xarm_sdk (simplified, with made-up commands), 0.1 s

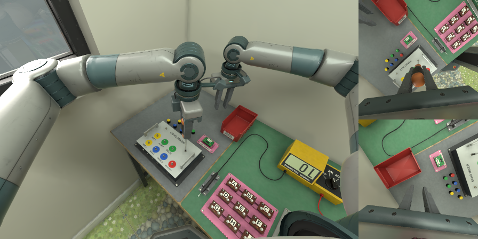R 605 -312 125, 1 0 -100, 1 100 0, 30. L 453 -109 186, 0 0 -100, -100 -2 0, 29. Base. Head -12 49. Camera 132 -18 631, 64 -13 -75, -21 -98 0
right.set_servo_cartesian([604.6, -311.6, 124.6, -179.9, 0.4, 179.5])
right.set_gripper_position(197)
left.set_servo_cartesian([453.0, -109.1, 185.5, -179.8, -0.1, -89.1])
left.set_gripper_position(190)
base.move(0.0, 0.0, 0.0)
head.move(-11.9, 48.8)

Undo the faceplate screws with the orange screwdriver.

right.set_servo_cartesian([604.6, -311.8, 123.8, -179.8, 0.3, 179.5])
left.set_servo_cartesian([451.1, -109.4, 181.6, -180.1, -0.5, -51.6])
left.set_gripper_position(0)
base.move(0.0, 0.1, 0.0)
head.move(-11.8, 48.7)
